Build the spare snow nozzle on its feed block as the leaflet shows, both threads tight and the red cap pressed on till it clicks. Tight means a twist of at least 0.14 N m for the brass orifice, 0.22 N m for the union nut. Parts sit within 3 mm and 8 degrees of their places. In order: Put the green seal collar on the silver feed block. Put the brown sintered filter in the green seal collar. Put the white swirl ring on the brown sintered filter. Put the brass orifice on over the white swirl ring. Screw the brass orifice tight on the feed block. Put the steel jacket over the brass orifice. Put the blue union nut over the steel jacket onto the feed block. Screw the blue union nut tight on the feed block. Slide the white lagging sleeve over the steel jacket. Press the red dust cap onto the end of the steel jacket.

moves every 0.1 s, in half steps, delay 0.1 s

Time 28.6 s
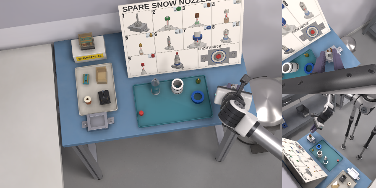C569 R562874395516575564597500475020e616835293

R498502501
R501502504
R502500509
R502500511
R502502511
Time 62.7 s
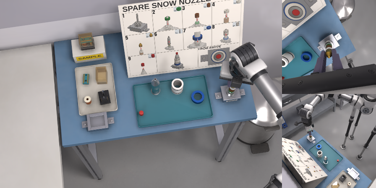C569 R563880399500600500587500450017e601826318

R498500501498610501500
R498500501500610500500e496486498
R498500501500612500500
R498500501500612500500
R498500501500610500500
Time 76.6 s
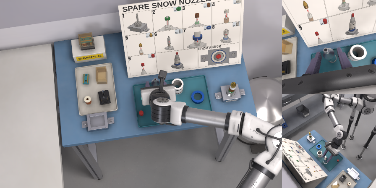C569 R496888405491573568599500513044e585829335

hold
hold
R500500500500500500478
hold
hold
hold
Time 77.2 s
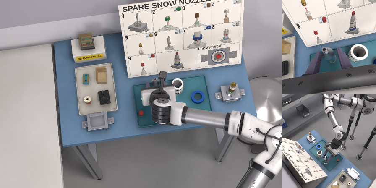C569 R496888405491573568599500513029e585830335

hold
hold
R500500500500500500492
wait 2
R500488500
R500472500
R500452500500502500500
R507438499500506500500
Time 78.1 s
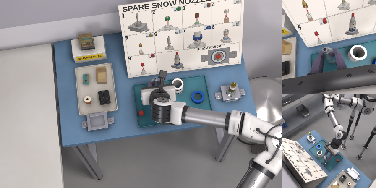C569 R496883405491573568599500513028e585827334

R536432498500510500500e513456473
R568436499500514500500
R597450499500516500500
R609462498499516498500
R615468499499518498500
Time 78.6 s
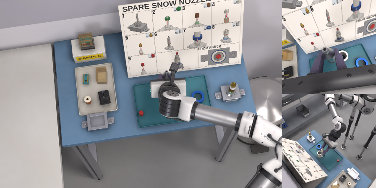C569 R515869404499573568600500501028e595819323

R616468500500518500500
R618468499500516500500
R616468497500516500500
R616468497500516500500e535490430
R615468499502516499500
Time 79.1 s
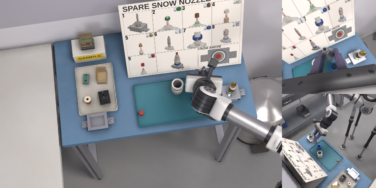C569 R542862404508574567599500487028e607817304

R606472501502516499500
R592482503502514499500
R560500509502512499500
R530512511
R508512509500504500500
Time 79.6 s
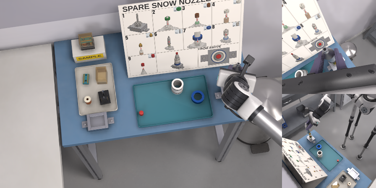C569 R564858405517573567597500475028e611818296

hold
hold
hold
R499500496
R499500493
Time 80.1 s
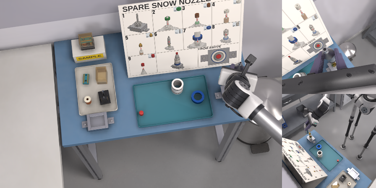C569 R565859405518573566597500474028e611818296

R498500489
R498500489
R498500489
R498500489503500500500
R497500487
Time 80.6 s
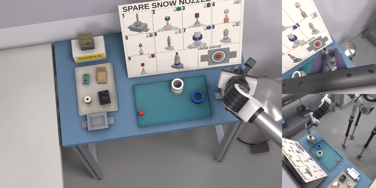C569 R564859402518572567597500474028e611818294

R498502489
R499504490
R499508493
R499510496
R500512500
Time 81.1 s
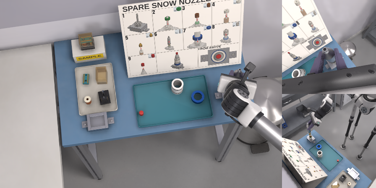C569 R564861400517572567597500474028e612819292

R500512500
R500510500
R500510500
R500512500
R500512500
